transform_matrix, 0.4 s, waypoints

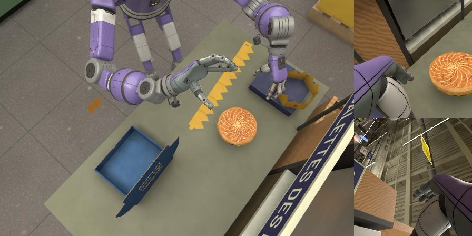R 659 -47 461, 83 33 46, -50 79 34, 96, tips 15 -9 124, 21 104 125, 4 104 125, -13 104 122. L 616 216 170, -1 -22 -97, -100 1 1, 96, tips 15 9 124, 21 -102 126, 4 -104 125, -12 -104 122. Base. Camera 866 -262 1018, -30 13 -95, 42 91 0
right matrix: 0.248 -0.504 0.827 0.659 0.514 0.792 0.328 -0.047 -0.821 0.344 0.456 0.461; gripper: 0.096; thumb: 0.015 -0.009 0.124; index: 0.021 0.104 0.125; middle: 0.004 0.104 0.125; ring: -0.013 0.104 0.122
left matrix: -0.005 -1.000 -0.013 0.616 -0.975 0.007 -0.224 0.216 0.224 0.011 -0.975 0.170; gripper: 0.096; thumb: 0.015 0.009 0.124; index: 0.021 -0.102 0.126; middle: 0.004 -0.104 0.125; ring: -0.012 -0.104 0.122
base: 0.000 0.000 0.000

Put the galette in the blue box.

right matrix: -0.239 -0.109 0.965 0.717 0.709 0.659 0.250 -0.041 -0.663 0.744 -0.080 0.391; thumb: 0.015 -0.010 0.124
left matrix: -0.003 -1.000 -0.008 0.648 -0.982 0.004 -0.188 0.191 0.188 0.008 -0.982 0.150; index: 0.021 -0.104 0.125; ring: -0.013 -0.104 0.122
